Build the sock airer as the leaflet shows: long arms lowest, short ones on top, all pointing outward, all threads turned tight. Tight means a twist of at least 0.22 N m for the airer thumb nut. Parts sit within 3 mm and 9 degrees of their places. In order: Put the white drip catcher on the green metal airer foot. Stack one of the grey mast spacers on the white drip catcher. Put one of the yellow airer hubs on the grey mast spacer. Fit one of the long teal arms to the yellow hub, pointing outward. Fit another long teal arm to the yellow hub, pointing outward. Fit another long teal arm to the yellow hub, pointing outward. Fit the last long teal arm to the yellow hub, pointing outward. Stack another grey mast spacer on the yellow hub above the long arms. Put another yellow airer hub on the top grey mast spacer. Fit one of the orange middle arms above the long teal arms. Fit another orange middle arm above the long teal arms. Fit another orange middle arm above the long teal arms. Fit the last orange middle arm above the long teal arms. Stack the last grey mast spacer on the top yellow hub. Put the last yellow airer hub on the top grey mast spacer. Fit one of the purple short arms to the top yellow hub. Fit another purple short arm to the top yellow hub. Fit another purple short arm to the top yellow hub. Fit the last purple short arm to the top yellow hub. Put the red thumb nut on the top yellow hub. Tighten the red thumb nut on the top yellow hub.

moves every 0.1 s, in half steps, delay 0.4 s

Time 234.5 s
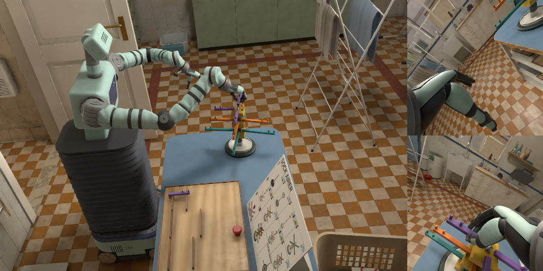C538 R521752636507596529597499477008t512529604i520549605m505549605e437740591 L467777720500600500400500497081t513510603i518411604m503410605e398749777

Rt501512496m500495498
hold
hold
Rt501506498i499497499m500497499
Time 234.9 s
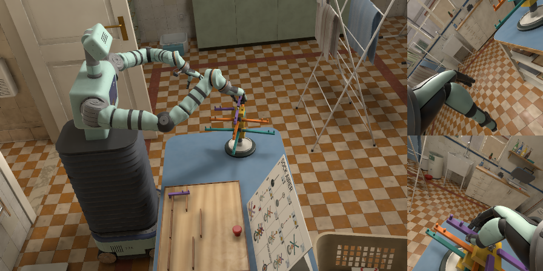C538 R521754636507595530597500477008t512529604i520549605m505549605e437741591 L467777720500600500400500497081t513510603i518411604m503410605e398749777

R497498497t500501500i500499500m500499500
Rt500499500i500501500m500501500
Rt500498500i500502500m500502500
Rt500498500i500503500m500502500
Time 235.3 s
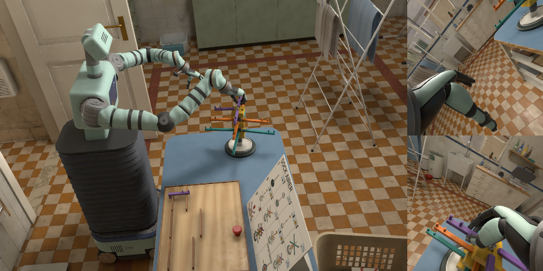C538 R521754636507595530597501477007t512529604i520549605m505549605e437741591 L467777720500600500400500497081t513510603i518411604m503410605e398749777

Rt500498500i500503500m500503500
Rt500497500i500503500m500503500
Ri500503500m500503500
R497486497t501498500
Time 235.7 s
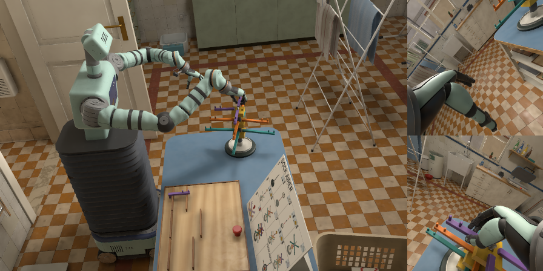C538 R521754636507595530597501477011t512527604i520550605m505551605e437741591 L467777720500600500400500497081t513510603i518411604m503410605e398749777

R497474497i500502500m500502500
R494464498500498500500
R491456492498494499500
R475460474494486501500
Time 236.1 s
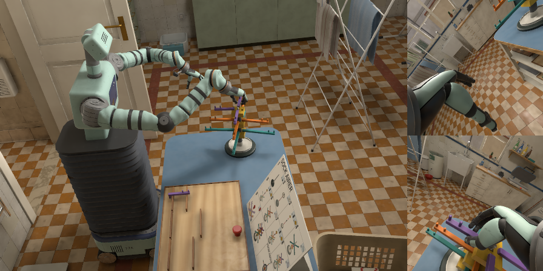C538 R521754636507595530597501477017t512524604i520554605m505554605e437741591 L467777720500600500400500497081t513510603i518411604m503410605e398749777

R456472453493478502500
R437490429492470501500
R424506413489462501500
R416520407483454502500
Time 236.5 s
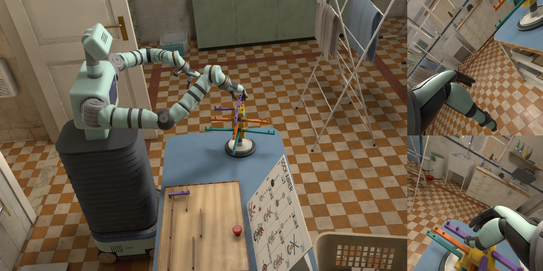C538 R519746634505596528598500482019t513523604i520555605m505556605e437738589 L467777720500600500400500497081t513510603i518411604m503410605e398749777

R415530405482450500500
R415538405483446499500
R415544408481444497500
R415548408481442495500
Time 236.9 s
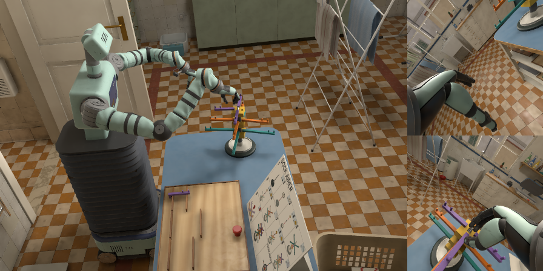C538 R506746619500598522600499505020t513523604i520555605m505556605e431746570 L467777719500600500400500497081t513510603i518411604m503410605e398749777

R417552410482440493500
R418556411484440492500e420548449
R420560412485442490500e416552461
R420564412486442488500e413552470
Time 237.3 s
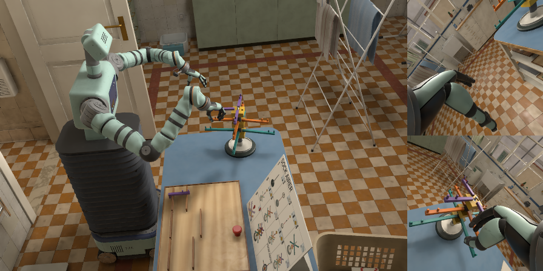C538 R488755598498600507590499544020t513523604i520555605m505556605e416756551 L467777719500600500400500497081t513510603i518411604m503410605e398749777

R421566413487442487500e413548477
R423568415490446487500e413546485
R423570415492448485500e417542493
R424576416493450486500e423538498
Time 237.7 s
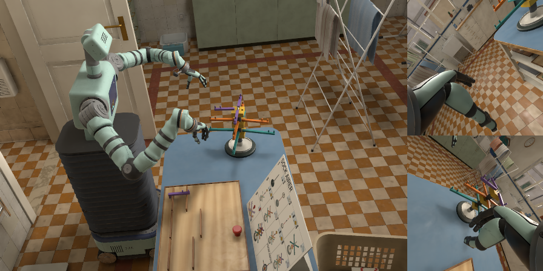C538 R471768579506600496563499578020t513523604i520555605m505556605e397767541 L467777719500600500400500497081t513510603i518411604m503410605e398749776

R429576420495454488500e432530503
R443566434496464489500e449522505
R456552450498474493500e466516506
R470536470497484497500
